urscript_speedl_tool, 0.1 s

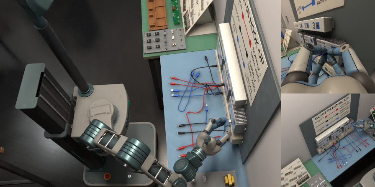R 177 1140 456, 70 1 72, 48 73 -48, 8, tips 0 -19 154, 11 0 151, 0 8 150, -15 0 153. Base. Camera 1377, -14 87 48, 99 16 0

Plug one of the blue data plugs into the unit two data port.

speedl(in_tool([0.012, 0.009, 0.019, 0.02, 0.02, 0.02]), a=5)
rq_move(255)
set_thumb([0.000, 0.000, 0.000])
set_index([0.000, 0.000, 0.000])
set_middle([0.000, 0.000, 0.000])
set_ring([0.000, 0.000, 0.000])
set_base([0.000, 0.000, 0.00])
